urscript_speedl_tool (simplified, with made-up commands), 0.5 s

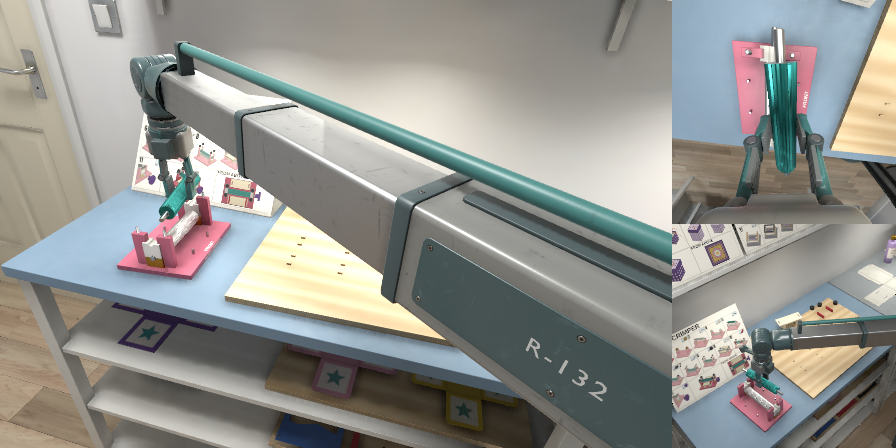R -303 386 744, 1 100 5, 100 0 -5, 31. Base. Camera 529, 3 52 85, 100 -5 0

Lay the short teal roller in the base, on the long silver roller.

speedl(in_tool([-0.005, -0.019, 0.048, 0.01, 0.00, 0.09]), a=5)
rq_move(255)
set_base([0.000, 0.000, 0.000])
